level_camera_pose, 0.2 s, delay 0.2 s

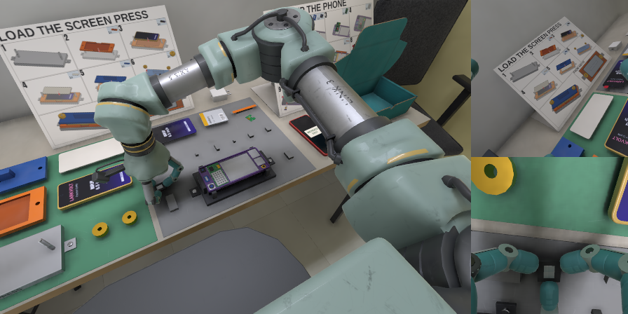R -181 474 309, 0 100 0, -7 0 100, 23, tips 0 -20 133, 17 10 133, -16 9 132. L -462 237 223, 25 6 97, 97 1 -25, 142, tips 0 82 147, 71 -41 147, -71 -41 147. Base. Head -27 49. Camera 1284, 0 76 65, 100 0 0
R455618327500600500493500600023t500500500i500500500m500500500 L384559306525506597597501475142t500500500i500500500m500500500 B500500500 E500500

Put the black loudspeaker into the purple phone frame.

R470610331500600500520500598008t500503498i496497498m503498499 L385559306525506597597501475142
